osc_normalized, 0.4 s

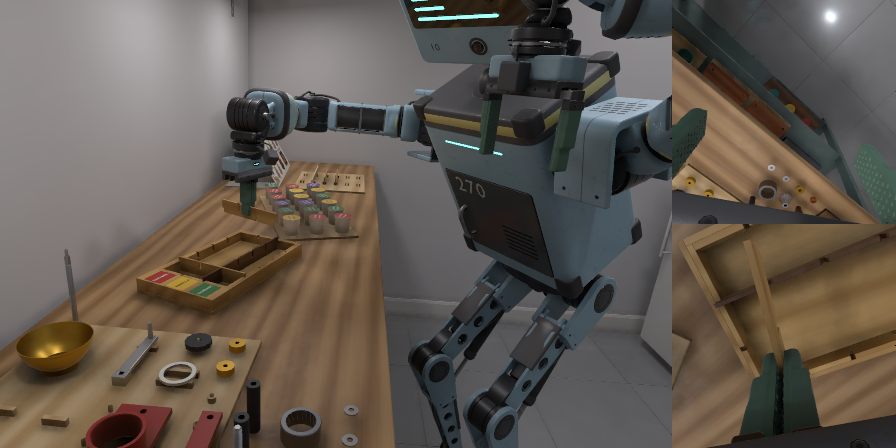R 590 -237 110, 1 0 -100, 87 50 0, 3. L 385 310 327, 0 0 -100, 0 100 0, 110. Base. Camera 887 750 421, -44 -84 -31, -89 45 5

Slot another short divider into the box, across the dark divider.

[0.327, 0.400, 0.003, 0.000, -0.006, 0.180, 1.00, 0.000, 0.000, 0.000, 0.000, 0.000, 0.000, -1.00, 0.000, 0.000, 0.000]
